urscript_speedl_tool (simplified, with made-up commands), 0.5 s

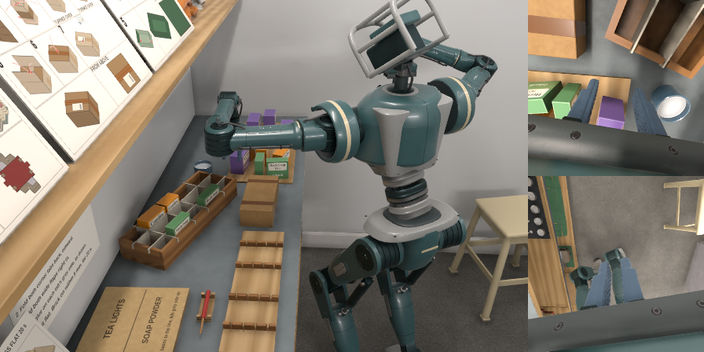R 491 693 1824, 1 100 1, 99 -1 15, 15. L -136 818 1585, 0 100 -1, -97 0 24, 46. Base. Camera 943, -1 49 87, 100 3 0

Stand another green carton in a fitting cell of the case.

right: speedl(in_tool([0.000, 0.000, 0.000, 0.00, 0.00, 0.00]), a=5)
right: rq_move(221)
left: speedl(in_tool([-0.245, -0.129, 0.000, 0.00, -0.01, -0.19]), a=5)
left: rq_move(149)
set_base([0.000, 0.000, 0.000])
